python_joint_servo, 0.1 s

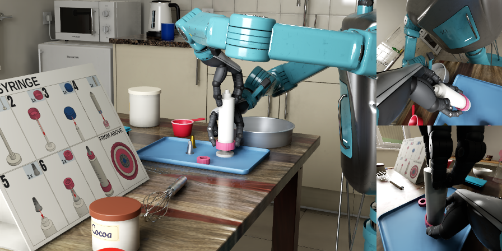R joints 68 33 -76 123 28 -59 93, 469 38 39, -9 60 -79, 99 17 1, 30, tips 16 15 125, 14 75 125, 6 45 63. L joints 113 26 -93 89 132 -78 -73, 467 43 153, 0 0 -100, 67 74 0, 35, tips 15 -22 124, 22 -72 125, 4 -72 125. Torso joints 168. Base. Camera 332 1497 429, 16 -96 -23, -99 -16 1
right.servo_j([1.189, 0.573, -1.320, 2.154, 0.495, -1.037, 1.628])
right.gripper.move(0.030)
right.move_thumb(0.016, 0.015, 0.125)
right.move_index(0.014, 0.075, 0.125)
right.move_middle(0.006, 0.045, 0.063)
left.servo_j([1.970, 0.452, -1.620, 1.551, 2.305, -1.360, -1.269])
left.gripper.move(0.035)
left.move_thumb(0.015, -0.022, 0.124)
left.move_index(0.022, -0.072, 0.125)
left.move_middle(0.004, -0.072, 0.125)
torso.move(0.168)
base.move(0.000, 0.000, 0.000)

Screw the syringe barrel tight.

right.servo_j([1.189, 0.573, -1.322, 2.152, 0.498, -1.039, 1.626])
right.gripper.move(0.015)
right.move_thumb(0.015, 0.042, 0.119)
right.move_index(0.018, 0.050, 0.118)
left.servo_j([1.949, 0.273, -1.591, 1.344, 2.307, -1.692, -1.676])
left.gripper.move(0.020)
left.move_thumb(0.016, -0.037, 0.121)
left.move_index(0.021, -0.062, 0.123)
left.move_middle(0.004, -0.067, 0.124)
